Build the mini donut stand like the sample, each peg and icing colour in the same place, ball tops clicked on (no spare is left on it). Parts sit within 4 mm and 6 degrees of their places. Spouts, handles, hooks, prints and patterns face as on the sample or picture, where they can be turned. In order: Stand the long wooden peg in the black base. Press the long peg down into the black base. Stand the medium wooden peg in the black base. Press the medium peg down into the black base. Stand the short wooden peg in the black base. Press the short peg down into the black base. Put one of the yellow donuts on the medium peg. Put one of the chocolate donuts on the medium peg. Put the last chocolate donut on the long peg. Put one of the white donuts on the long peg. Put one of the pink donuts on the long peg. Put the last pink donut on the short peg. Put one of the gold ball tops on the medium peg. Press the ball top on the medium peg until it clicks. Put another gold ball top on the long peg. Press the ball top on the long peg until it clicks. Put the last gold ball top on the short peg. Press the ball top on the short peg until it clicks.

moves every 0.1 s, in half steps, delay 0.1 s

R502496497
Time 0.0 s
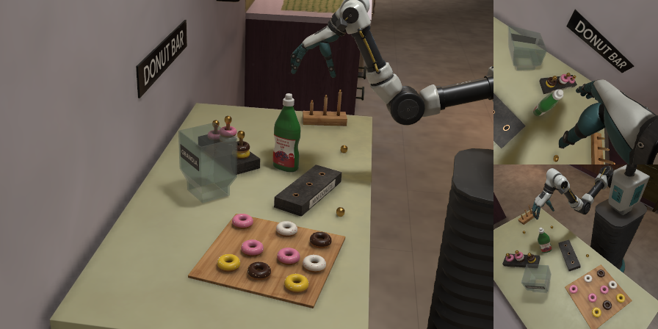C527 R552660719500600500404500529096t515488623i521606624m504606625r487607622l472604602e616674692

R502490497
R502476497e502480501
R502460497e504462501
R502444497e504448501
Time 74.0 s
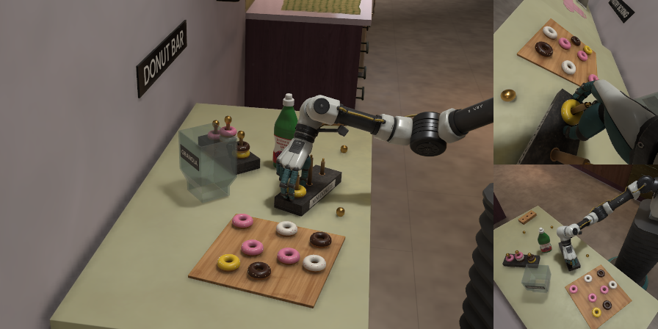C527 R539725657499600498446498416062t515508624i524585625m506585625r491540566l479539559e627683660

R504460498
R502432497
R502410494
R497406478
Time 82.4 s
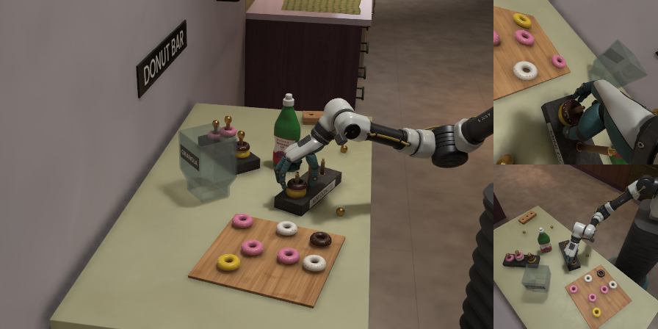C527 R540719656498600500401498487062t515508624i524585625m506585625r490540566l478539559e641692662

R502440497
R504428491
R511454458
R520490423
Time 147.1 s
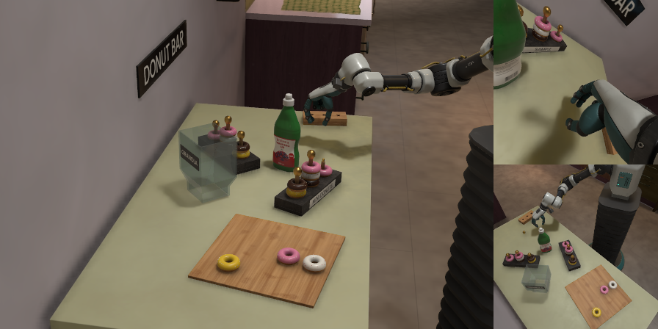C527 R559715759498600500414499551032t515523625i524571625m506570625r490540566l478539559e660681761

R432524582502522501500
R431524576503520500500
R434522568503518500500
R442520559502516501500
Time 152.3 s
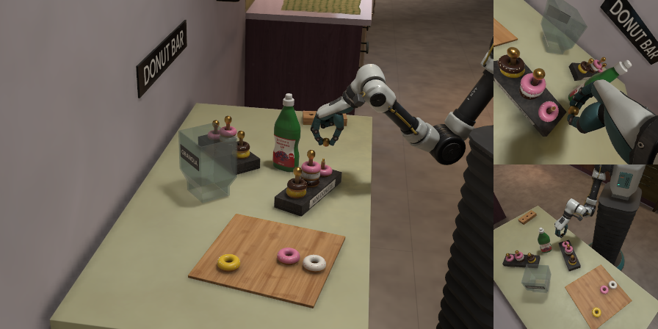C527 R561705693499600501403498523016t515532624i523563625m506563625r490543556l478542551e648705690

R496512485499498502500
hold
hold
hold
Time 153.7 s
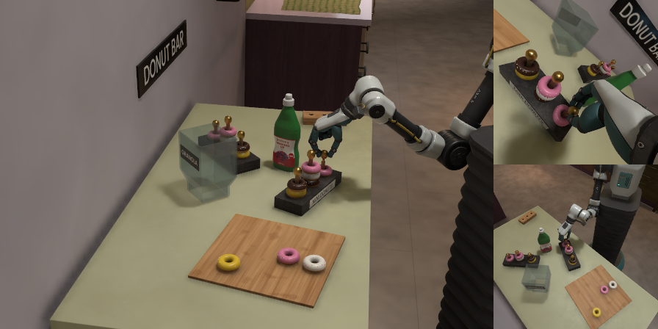C527 R561711689498600500402498522016t515532624i523563625m506563625r490543556l478542551e652707688

R501498498503500500500
hold
R502500497
R502502497
R501502498
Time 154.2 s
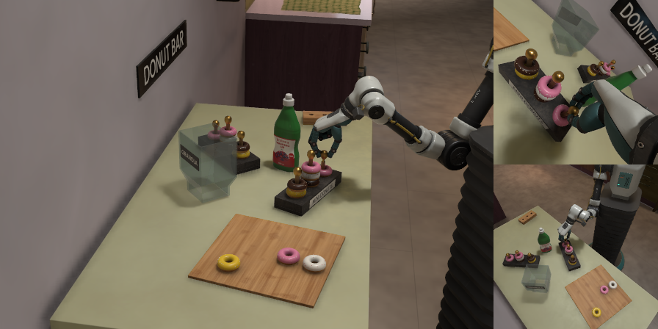C527 R561712689498600501402498522016t515532624i523563625m506563625r490543556l478542551e652707688

R501502498
hold
hold
hold
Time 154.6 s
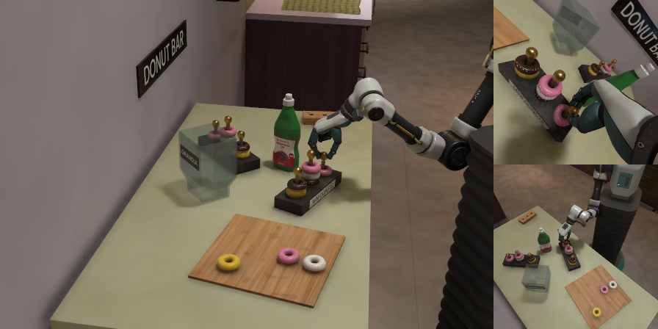C527 R561713689498600501402498522016t515532624i523563625m506563625r490543556l478542551e653707688

R503502500t500506499i500497499m500497499
R503504500t500499500i500499500m500499500
Rt500498500i500502500m500502500
Rt500496500i500505500m500504500
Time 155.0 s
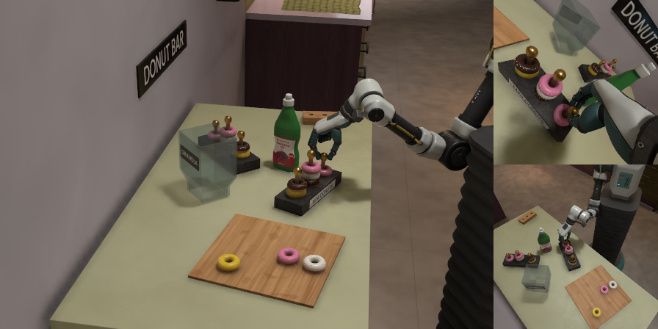C527 R561714689498600501402498522018t515531624i524564625m506564625r490543556l478542551e653707688

R502484497t500494500i500506500m500506500r500499502l500499501
R507470498r500496503l501497503
R519466494i500502500m500502500r500499505l500499504
R532476494r500499504l500499503
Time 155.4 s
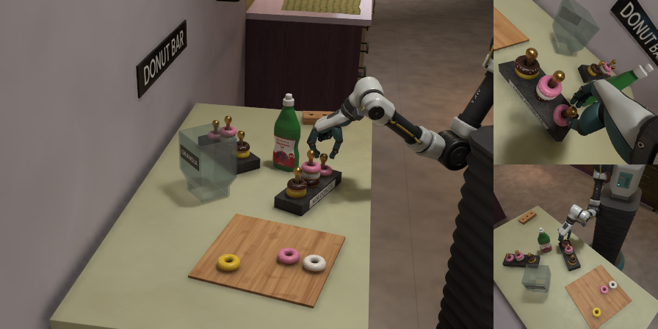C527 R562710689498600501402498522029t515525624i524569625m507570625r490541558l478540553e652707687

R528494496r500500507l500501504
R515510496r500499505l501499504
R507518498r500500504l501499504
R504520498
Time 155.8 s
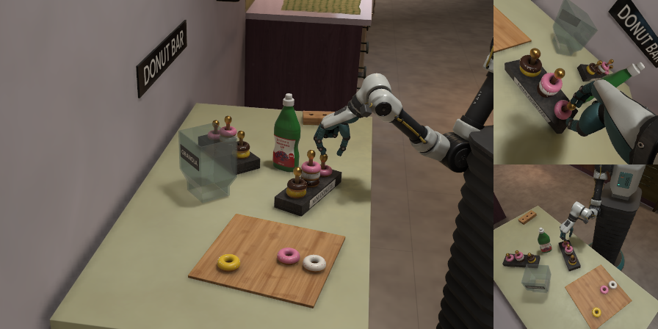C527 R566710688497600501402497522030t515524624i524569625m506569625r490540565l479539558e655708685

R504518498m500501501
hold
Ri500501501
Rm500502502
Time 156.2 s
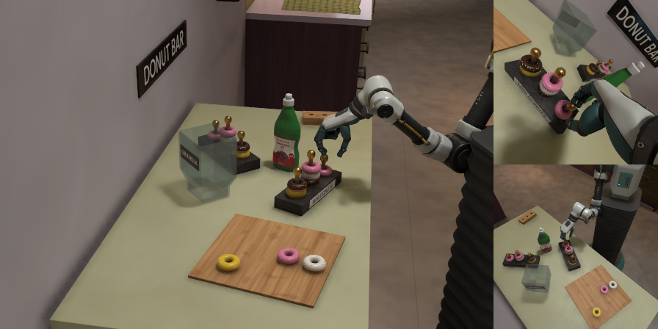C527 R566710688496600501403496522029t515524624i524569625m506568624r490540566l479539559e656708686

R501514498t500493500i500508501m500509502
R501504498t500481500i500523500m500522501
R504488498t500481500i500527499m500526500
R512462501i500517499m500526499
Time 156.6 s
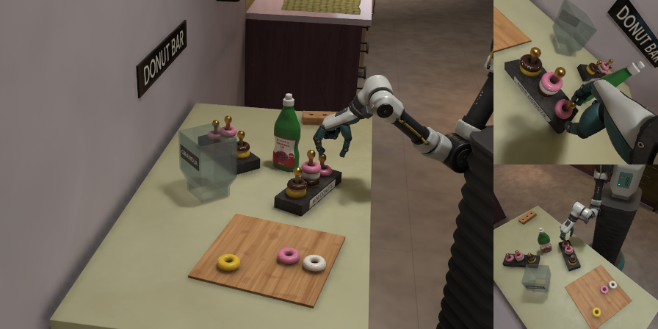C527 R566710688498600501402497522063t515509625i524589625m506586626r490540566l479539559e655708685

R525440506i500502500m500508500
R554444515i500496501m500497500
R579462524i500496501m500492501
R589478528i500498500
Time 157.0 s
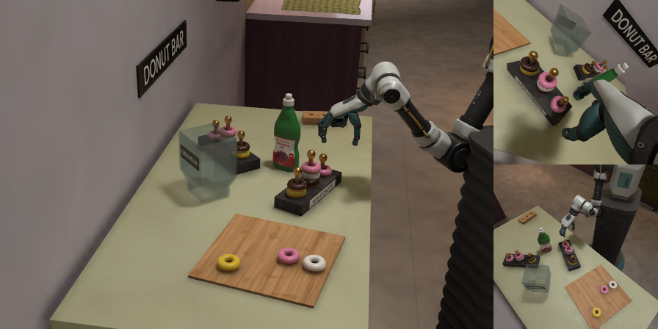C527 R576700691498600501402498522072t515504624i524591626m506592625r490540566l479539559e656708685

R580484527
R559488518m500499500
R539492511
R518496503
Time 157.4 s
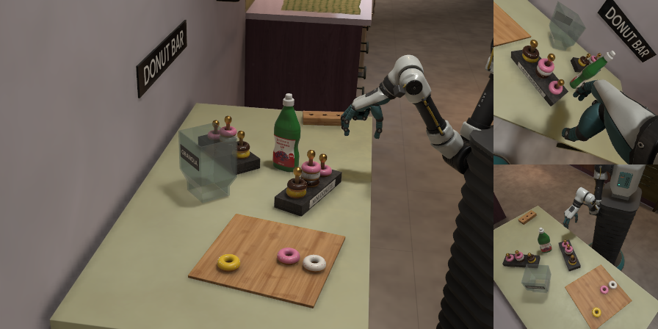C527 R589698696498600501402498522070t515504624i524590625m506590625r490540566l479539559e663711687

hold
hold
hold
hold
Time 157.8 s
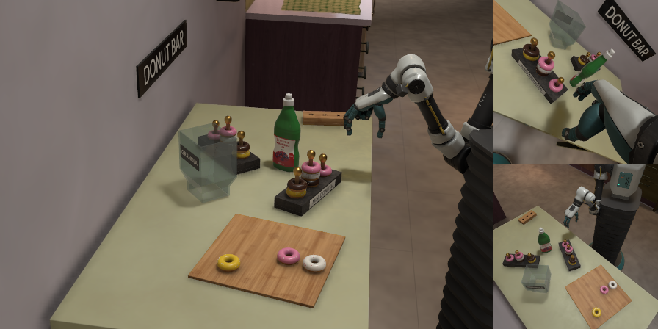C527 R590698696498600501402498522070t515504624i524590625m506590625r490540566l479539559e663711688

hold
hold
hold
hold
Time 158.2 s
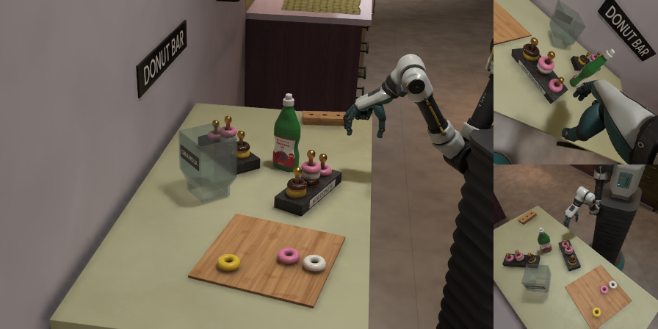C527 R590698696498600501402498522070t515504624i524590625m506590625r490540566l479539559e663711688

hold
hold
hold
hold
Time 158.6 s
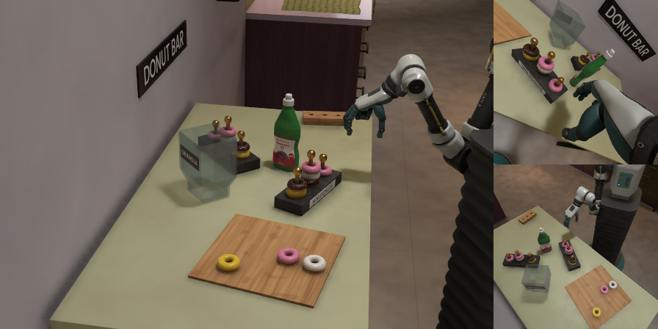C527 R590698696498600501402498522070t515504624i524590625m506590625r490540566l479539559e663711688

done
